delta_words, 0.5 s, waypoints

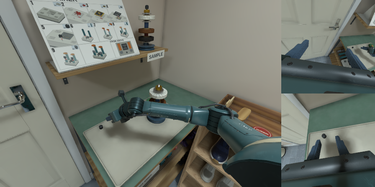R -147 445 478, -62 66 42, 65 13 75, 43. L -530 124 9, -24 48 85, 95 -5 30, 110. Base. Head -27 32. Camera 552, 0 53 85, 100 0 0

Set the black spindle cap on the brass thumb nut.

R left 71 down 43 away 14 tipaway 11 ccw 16 tipleft 3 L right 0 B500500500
